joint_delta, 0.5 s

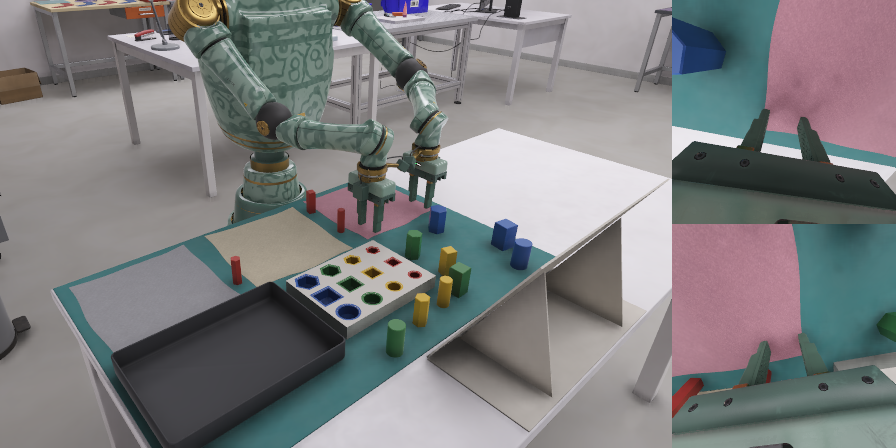R joints 43 -15 -6 61 129 122 60, 548 -92 775, 0 0 -100, 100 0 0, 40. L joints 63 12 -68 61 86 -102 -14, 549 94 777, 0 0 -100, -100 0 0, 40. Torso joints 320. Base. Camera 1281 -857 1367, -65 58 -49, 66 75 1

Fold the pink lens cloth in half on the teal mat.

R496497514481509465513500 L492492499476483523478500
